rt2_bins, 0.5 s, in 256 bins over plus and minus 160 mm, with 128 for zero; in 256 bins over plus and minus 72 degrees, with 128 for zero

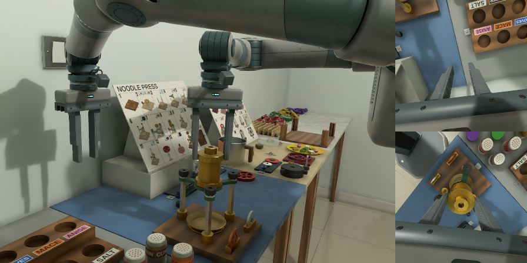R 468 97 216, 0 0 -100, 84 54 0, 66. L 753 228 194, 0 0 -100, 12 99 0, 38. Base. Camera 151 808 449, 44 -87 -22, -89 -46 5

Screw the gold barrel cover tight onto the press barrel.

0 128 128 128 128 128 128 100 128 128 128 128 128 128 180 128 128 128
